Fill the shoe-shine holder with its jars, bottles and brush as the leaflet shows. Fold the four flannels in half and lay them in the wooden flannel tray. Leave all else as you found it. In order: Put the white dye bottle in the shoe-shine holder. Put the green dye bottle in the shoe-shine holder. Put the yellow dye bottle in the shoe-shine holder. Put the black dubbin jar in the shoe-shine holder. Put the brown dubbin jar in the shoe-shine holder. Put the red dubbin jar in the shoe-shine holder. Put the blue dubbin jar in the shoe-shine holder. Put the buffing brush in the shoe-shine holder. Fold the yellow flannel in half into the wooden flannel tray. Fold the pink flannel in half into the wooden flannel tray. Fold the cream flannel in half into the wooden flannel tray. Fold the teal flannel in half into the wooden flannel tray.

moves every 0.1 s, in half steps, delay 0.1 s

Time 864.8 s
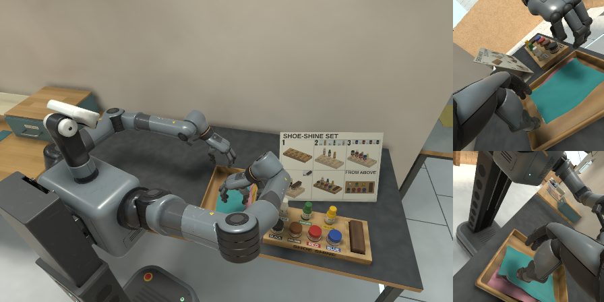C542 R498713421496600501403496526054t517512624i527582625m506582625r487540567e499645338 L484713474503600500403503524055t516489623i527418625m506418625r487459566e374674500

R502480492t500498500i500502500m500502500 L418484503500498500500i500498500e424488520
R502480492t500496500i500504500m500504500 L418484503t501504500i500496500m500496500
R502478492499502503500i500502500m500502500 L418484503498498501500t501502500i500498500m500498500
R502478492t500496500i500504500m500504500 L418484503498496501500t500504500i500496500m500496500
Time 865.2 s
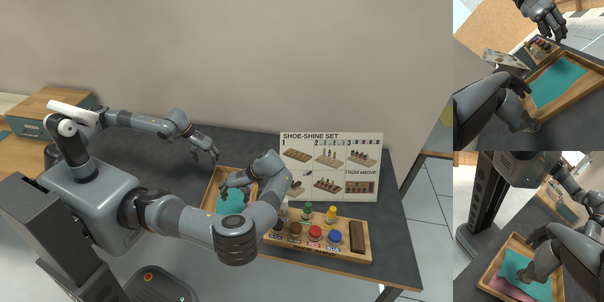C542 R499709419495600502404495526061t516508624i527585625m506585625r487540567e497644336 L467710475504600500403504522061t517492624i527415625m506414625r487459566e357673505

R502478490e494504489 L418484503t500502500i500498500m500498500
R500480491t500496500i500504500m500504500 L417484501500498500500t500505500i500496500m500496500
R501480493500502500500 L418484503498496501500t500502500i500498500m500498500
R502480492501502502500t500496500i500504500m500504500 L418484503498496501500t500505500i500496500m500496500
